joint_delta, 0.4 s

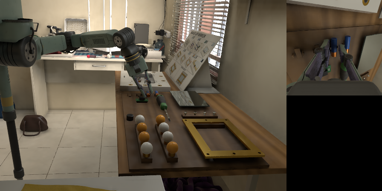R joints -80 88 82 125 105 81 43, 705 131 34, 43 2 -90, 90 5 43, 23. Torso joints 592. Base. Camera 612 -876 366, 7 94 -33, 100 -6 5

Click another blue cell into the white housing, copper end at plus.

R502501501497496502501477 B500500500
